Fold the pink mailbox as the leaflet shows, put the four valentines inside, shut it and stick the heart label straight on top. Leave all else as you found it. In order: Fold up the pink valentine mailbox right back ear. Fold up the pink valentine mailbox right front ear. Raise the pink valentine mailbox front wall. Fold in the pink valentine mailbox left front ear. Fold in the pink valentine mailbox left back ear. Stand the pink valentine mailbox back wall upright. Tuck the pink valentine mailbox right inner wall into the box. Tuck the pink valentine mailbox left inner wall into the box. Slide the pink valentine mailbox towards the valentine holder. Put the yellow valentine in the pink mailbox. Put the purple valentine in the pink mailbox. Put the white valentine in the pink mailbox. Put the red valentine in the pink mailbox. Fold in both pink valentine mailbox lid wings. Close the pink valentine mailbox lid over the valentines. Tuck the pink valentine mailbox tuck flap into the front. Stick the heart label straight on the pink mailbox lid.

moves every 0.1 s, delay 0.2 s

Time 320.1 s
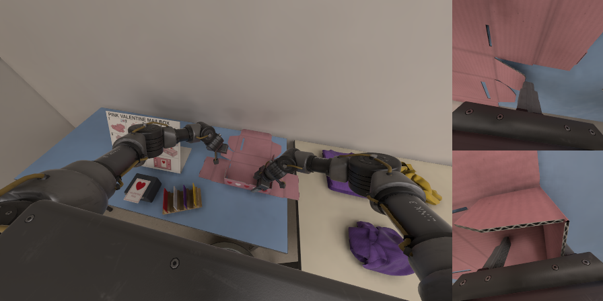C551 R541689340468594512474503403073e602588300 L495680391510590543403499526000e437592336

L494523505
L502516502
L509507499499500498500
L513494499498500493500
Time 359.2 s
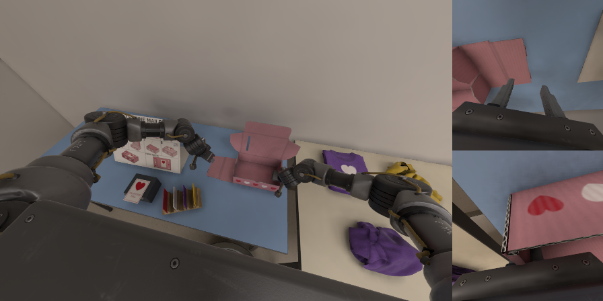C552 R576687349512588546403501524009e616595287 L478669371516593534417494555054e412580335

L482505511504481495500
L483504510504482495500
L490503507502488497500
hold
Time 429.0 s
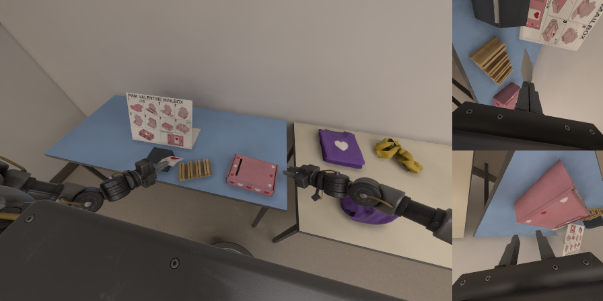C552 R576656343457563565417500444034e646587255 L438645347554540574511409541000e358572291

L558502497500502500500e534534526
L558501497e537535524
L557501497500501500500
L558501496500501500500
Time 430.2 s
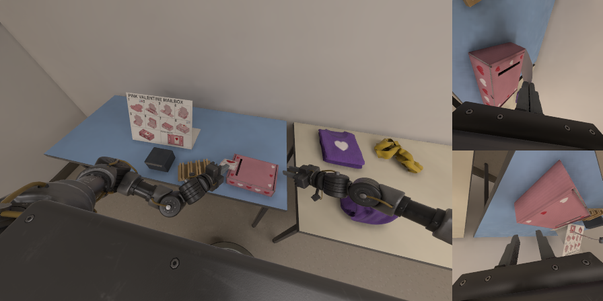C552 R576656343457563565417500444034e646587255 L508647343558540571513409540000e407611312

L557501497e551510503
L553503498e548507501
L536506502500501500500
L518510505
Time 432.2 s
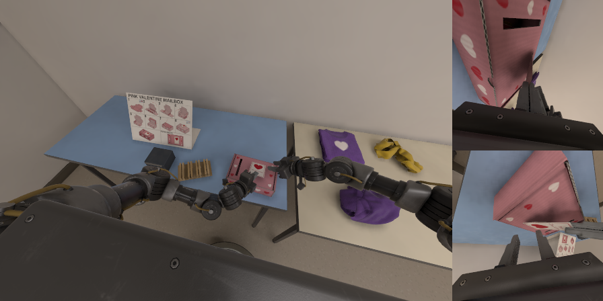C552 R558658351454572552425500434034e634587274 L540661340561540569515409540000e437621310

R475516508497496497500 L500502499
R478520507498497498500
R483521505499498498500
R491519503 L500499500
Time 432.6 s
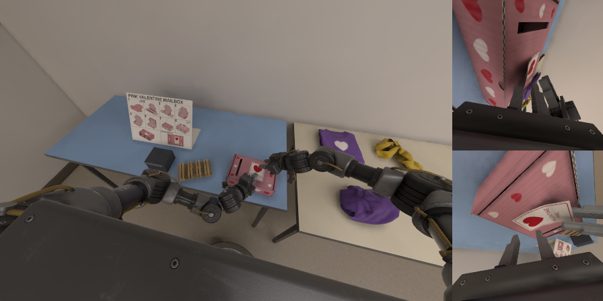C552 R549662355455577544430500429034e624588284 L540665339561540569515409539016e437623308

R497516500e492505503 L500498500e501497503
R501509499500500500500e497501502
Re499500501
hold
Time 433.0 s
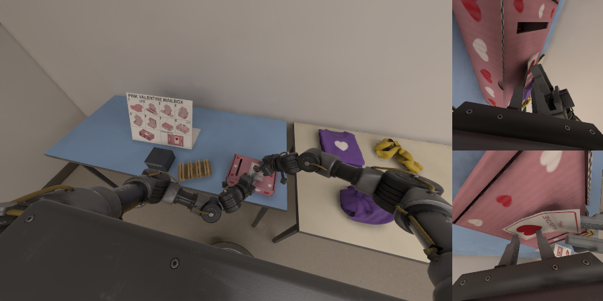C552 R544669356455578543431500427034e618591287 L540665339561540569515409540017e437623308

hold
L500501501
hold
hold
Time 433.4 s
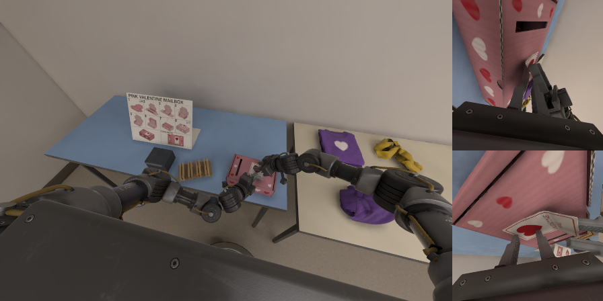C552 R544669357455578543431500427034e618591287 L540664339561540569515409539016e438622309

hold
L496499495
L491497489
L486496484
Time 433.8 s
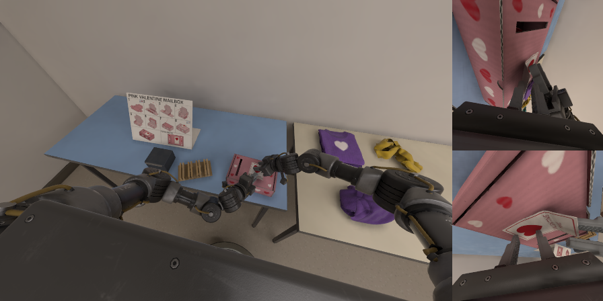C552 R544669357455578543431501427034e618591287 L540664339561540569515409539016e438622309

L485495484
L483495481
L484497479
L491507482e498508488
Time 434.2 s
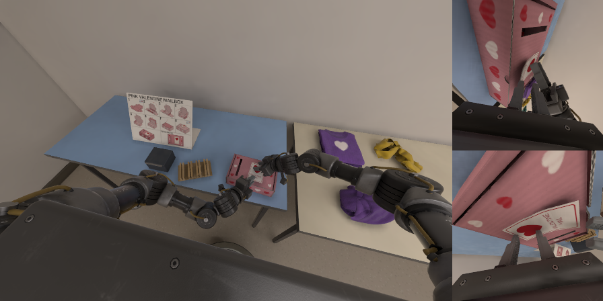C552 R544669357455578543431501427034e618591287 L535663334561540569515409540016e434624307

L501519486500499500500e507509488
L509529490e514510486
L512532493e515510485
L510527501e512506491
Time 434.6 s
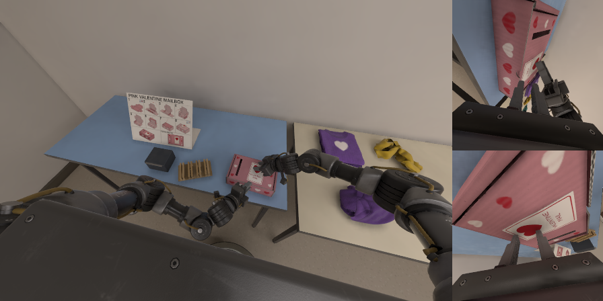C552 R544669357455578543431501427034e618591287 L531665327561540569515409540016e433627302

R501504498 L508518507e508502498
R499504492 L504509508e504500501
R496505485 L502503504e501499501
R494505480 Le500499501
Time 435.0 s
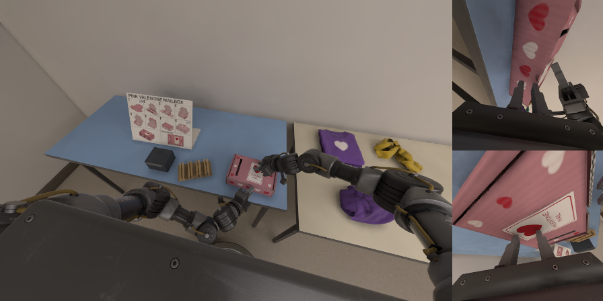C552 R544669357455578543431501427034e618591287 L535676326560540569514409540016e437629298

R493505477
R493505477
R493505478
R493505477
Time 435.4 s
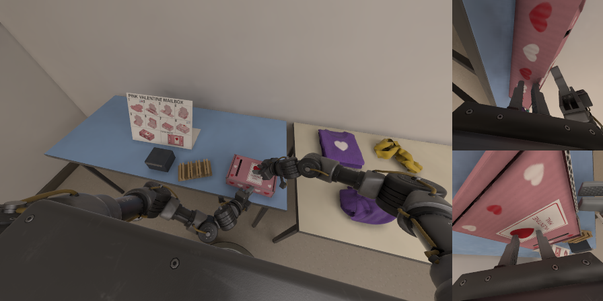C552 R542669351455578544431501427035e620592285 L535676327560540569514409540016e437629298

R494505478
R496505485
hold
hold
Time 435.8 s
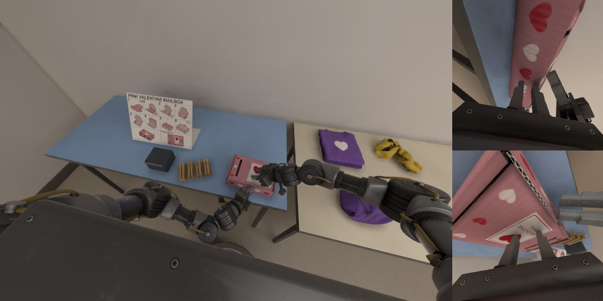C552 R540670344455578544431502427035e622594282 L535676327560540569514409540016e437629298

hold
R499500496
R499495496 L500499500
R499490498 L497493493
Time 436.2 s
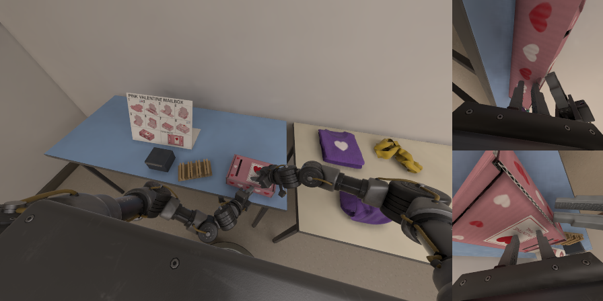C552 R539670343455578544431501427035e622595282 L535676327560540569514409540016e437629298

R503486502 L492486485500500500540
R514478504500501501500 L481482486500500500540
R528470507502503502536 L470479494500500500540
R540469507504506504500 L461478503500500500540e464489510
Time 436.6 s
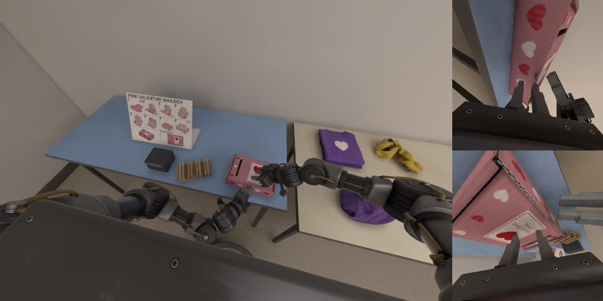C552 R539666342455578543431500427034e623593281 L533673323560540569515409540016e436630297

R545476504505507505500 L458477508e460485513
R549481501507509506500e536489463 L455477511e453484508
R550484499508510506500 L455477510e449484501
R551486497508510507500 L454477510
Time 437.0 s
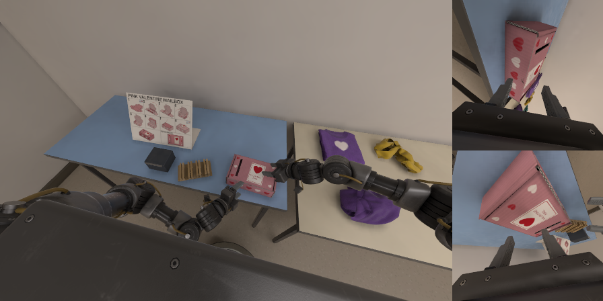C552 R555654344455573550426500433064e634586274 L518664324560540569515410540060e423626300

R548486497507509506500 L457478509
R532491498505506504500 L472486507
R513497500
hold
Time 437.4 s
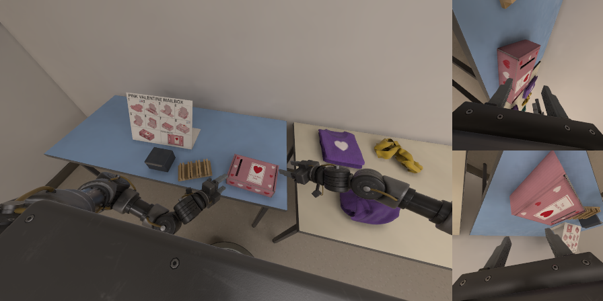C552 R575649343456564563418500443070e646583258 L500655328560540569515410540060e403618302

R500501501
L500500500
hold
hold
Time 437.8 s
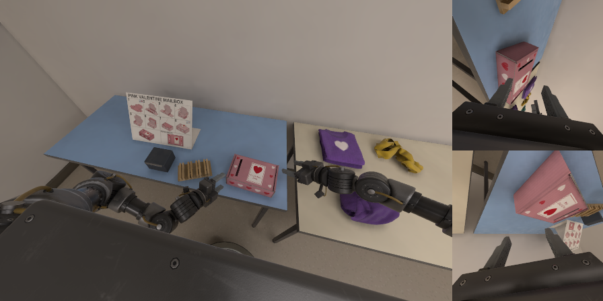C552 R576649343456563564417500444070e648583255 L499654328560540569515409540060e400616301

hold
hold
hold
hold
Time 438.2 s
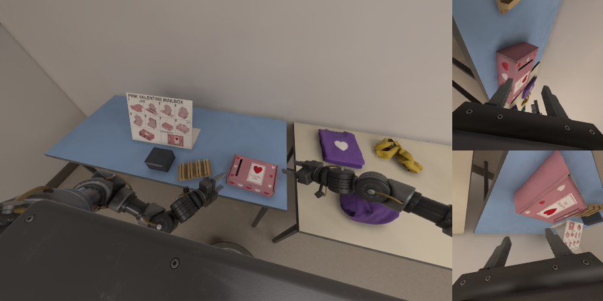C552 R576648343457563564417500444070e648583255 L499654329560540569515409540060e400616302

hold
hold
hold
hold
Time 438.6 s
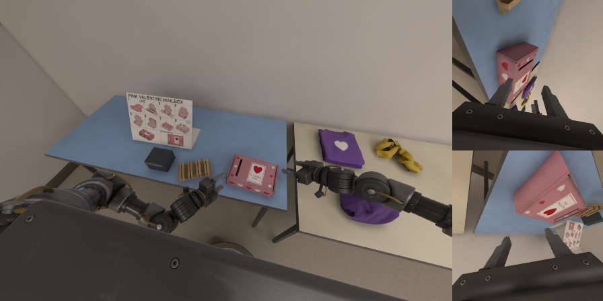C552 R576648343457563564417500444070e648583255 L499654329560540569515409540060e400616302

hold
hold
hold
hold
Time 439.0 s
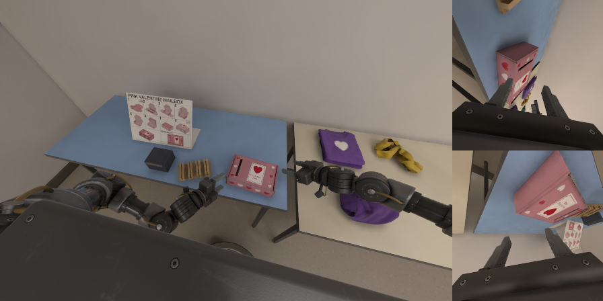C552 R576648343457563564417500444070e647583255 L499654329560540569515409540060e400616302

done
